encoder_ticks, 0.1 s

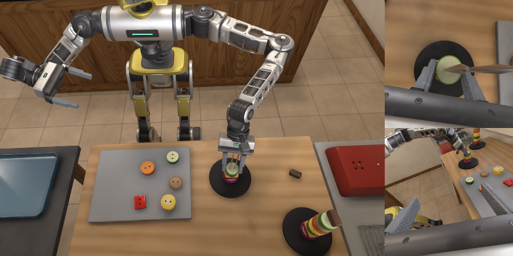R joints 25 47 9 122 -62 85 -29, 355 -176 1124, 12 93 -34, 99 -14 -4, 110. L joints 87 64 -91 99 -108 59 32, 551 318 947, 52 -7 -85, -14 -99 -1, 44. Torso joints 398. Camera 881 213 1732, -53 -3 -85, -2 100 -3
2338,2580,2146,3433,1337,3018,1720,110,3037,2779,1011,3178,816,2717,2411,44,398

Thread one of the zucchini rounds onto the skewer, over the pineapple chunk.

2341,2580,2143,3431,1336,3018,1720,110,3033,2776,1009,3171,819,2715,2408,38,397
